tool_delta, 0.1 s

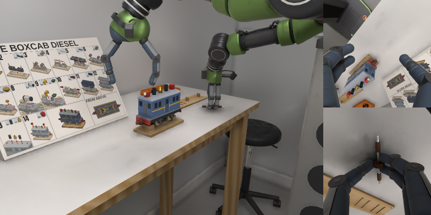R 199 334 1057, 0 100 -2, 5 -2 -100, 8, tips 0 -14 145, 12 11 147, -12 10 147. L -67 149 673, 3 100 0, -100 3 1, 79, tips 0 49 145, 12 -47 147, -12 -47 146. Base. Camera 351, 1 31 95, 100 -2 0

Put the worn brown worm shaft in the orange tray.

R500500499500500500492t500514494i500491496m500491496 L500500500500500500501t500500500i500499500m500499500
